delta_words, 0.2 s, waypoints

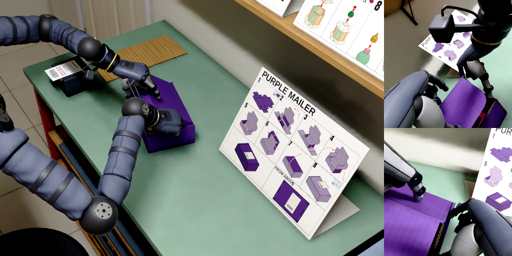R -88 1093 1221, -13 92 37, 95 0 32, 52, tips 17 1 124, 15 92 125, 7 43 74, -10 40 66, -22 39 60. L -150 1021 1283, 31 95 -4, -94 31 15, 48, tips 14 -4 124, 15 -89 126, 7 -44 74, -10 -41 66, -22 -39 59. Base. Camera 1182, 0 67 75, 100 1 0

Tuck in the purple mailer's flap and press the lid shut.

R left 1 down 22 tipnear 1 close 18t498513501i501488501m500500495r500500495l502501495 L right 26 down 30 away 12 tipnear 2 tipright 10 close 1t501499500i500500500m500500500r500500500l500500500 B500500500
